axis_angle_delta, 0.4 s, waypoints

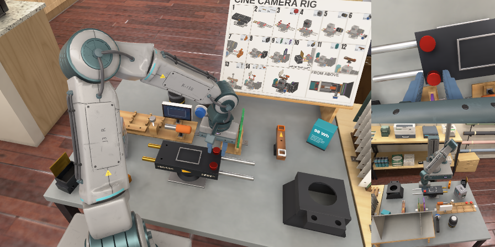R 450 -152 112, 0 1 -100, 7 100 1, 34. Base. Camera -112 -196 795, 68 18 -71, 23 -97 -2

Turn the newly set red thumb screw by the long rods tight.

position: 0.1 0.2 0.1; rotation: -0.01 -0.02 1.00 19.7
base: 0.0 0.0 0.0
